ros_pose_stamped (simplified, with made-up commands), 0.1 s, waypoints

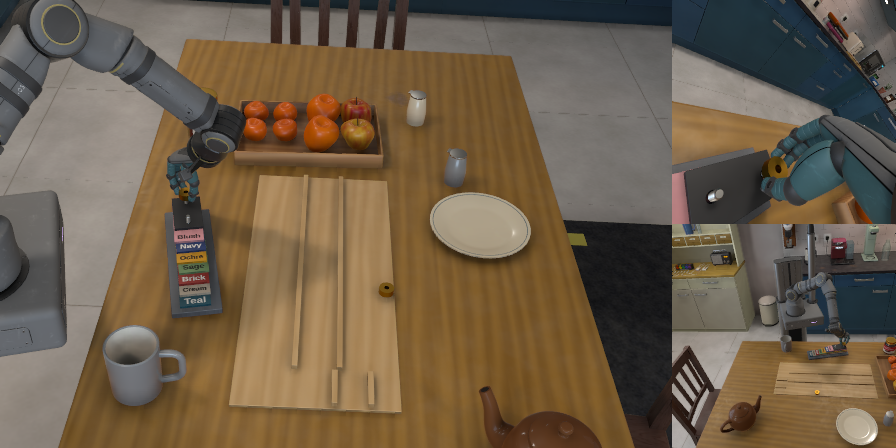R 390 261 77, 0 0 -100, -49 87 0, 20, tips 13 22 104, 20 54 106, 5 54 105. Base. Camera 292 -963 1027, 23 73 -64, 96 -26 5
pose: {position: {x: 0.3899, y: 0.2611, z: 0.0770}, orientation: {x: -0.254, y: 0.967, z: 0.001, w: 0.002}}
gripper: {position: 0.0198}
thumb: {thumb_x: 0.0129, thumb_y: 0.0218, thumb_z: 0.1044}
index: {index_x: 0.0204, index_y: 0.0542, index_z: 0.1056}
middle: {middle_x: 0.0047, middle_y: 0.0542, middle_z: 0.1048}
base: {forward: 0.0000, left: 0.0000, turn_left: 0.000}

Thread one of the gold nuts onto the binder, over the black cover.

pose: {position: {x: 0.3903, y: 0.2603, z: 0.0763}, orientation: {x: -0.255, y: 0.967, z: -0.002, w: 0.002}}
gripper: {position: 0.0054}
thumb: {thumb_x: 0.0135, thumb_y: 0.0348, thumb_z: 0.1012}
index: {index_x: 0.0190, index_y: 0.0463, index_z: 0.1033}
middle: {middle_x: 0.0045, middle_y: 0.0483, middle_z: 0.1022}
